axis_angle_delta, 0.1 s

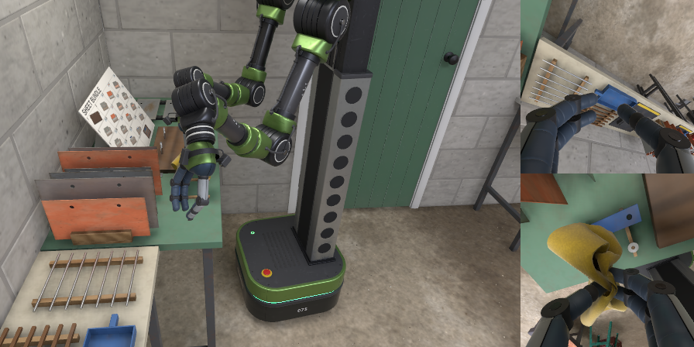R 444 173 939, -12 16 -98, -43 -90 -9, 0, tips 0 -5 145, 12 9 146, -12 8 146. L 505 594 1057, 31 23 -92, -40 91 10, 24, tips 0 21 146, 12 -20 146, -12 -20 146. Base. Camera 536 1246 1583, -24 -80 -56, -97 25 5

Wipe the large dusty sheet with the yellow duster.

right position: -0.8 -6.9 0.2; rotation: 0.24 0.46 -0.85 5.9; gripper: 0.1; thumb: 0.0 3.1 -2.3; index: 0.0 -2.5 -1.4; middle: 0.0 -2.7 -1.5
left position: 0.0 0.0 0.0; rotation: 0.93 0.33 0.14 0.1; gripper: 2.4; thumb: 0.0 0.0 0.0; index: 0.0 0.1 0.1; middle: 0.0 0.1 0.1
base: 0.0 0.0 0.0
